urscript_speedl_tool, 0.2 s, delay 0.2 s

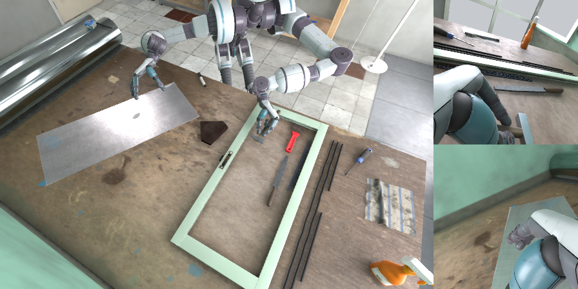R -340 825 874, 31 65 -70, -91 0 -40, 119, tips 21 -14 152, 30 130 154, 6 130 155. L 241 961 719, -39 62 -68, -87 0 50, 1, tips 19 -41 152, 24 -71 155, 9 -55 80. Camera 1018, 0 83 56, 100 0 0

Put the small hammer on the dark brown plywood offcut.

speedl(in_tool([0.003, -0.004, 0.004, 0.00, 0.00, 0.00]), a=5) # right
rq_move(0) # right
set_thumb([0.000, 0.000, 0.000]) # right
set_index([0.000, 0.000, 0.000]) # right
set_middle([0.000, 0.000, 0.000]) # right
speedl(in_tool([0.075, 0.203, 0.056, 0.00, 0.00, 0.00]), a=5) # left
rq_move(255) # left
set_thumb([0.000, 0.000, 0.000]) # left
set_index([0.000, 0.000, 0.000]) # left
set_middle([0.000, 0.000, 0.000]) # left
